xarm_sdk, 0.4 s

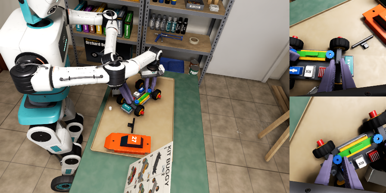R 572 -3 70, 0 0 -100, -99 -12 0, 27. L 447 -83 74, 41 -29 -87, -58 -81 0, 15. Base. Camera 334 -836 901, 17 67 -72, 98 -15 9
right.set_servo_cartesian([571.6, -3.1, 70.1, -179.8, 0.2, -83.0])
right.set_gripper_position(182)
left.set_servo_cartesian([446.6, -83.4, 73.6, -179.8, -29.9, -35.7])
left.set_gripper_position(97)
base.move(0.0, 0.0, 0.0)

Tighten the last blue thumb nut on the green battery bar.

right.set_servo_cartesian([571.9, -3.2, 70.3, -179.8, -0.2, -27.8])
left.set_servo_cartesian([446.2, -83.2, 73.8, -179.8, -29.9, -35.7])
left.set_gripper_position(0)
